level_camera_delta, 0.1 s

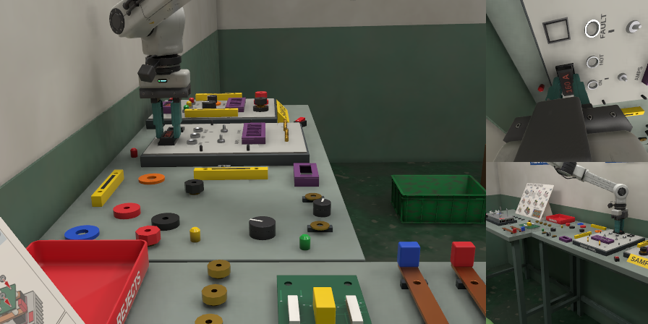R -159 263 1051, 0 100 1, 100 0 -4, 25. Base. Camera 310, -1 30 95, 100 3 0

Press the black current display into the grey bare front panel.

R502512499500500500476 B500500500
